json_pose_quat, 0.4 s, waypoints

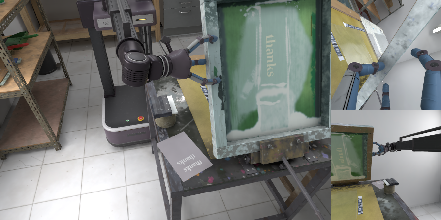R 839 264 319, -32 92 -21, 77 39 51, 85, tips 0 -11 139, 61 35 147, -60 35 146. Camera 1415 21 678, -72 13 -68, 20 98 -2
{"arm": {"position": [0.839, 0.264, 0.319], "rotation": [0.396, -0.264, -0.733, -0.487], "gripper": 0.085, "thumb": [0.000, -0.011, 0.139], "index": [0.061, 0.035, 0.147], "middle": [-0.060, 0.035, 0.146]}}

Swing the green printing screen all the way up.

{"arm": {"position": [0.847, 0.273, 0.324], "rotation": [0.399, -0.273, -0.722, -0.495], "gripper": 0.070, "thumb": [0.000, -0.005, 0.137], "index": [0.060, 0.035, 0.146], "middle": [-0.061, 0.035, 0.146]}}
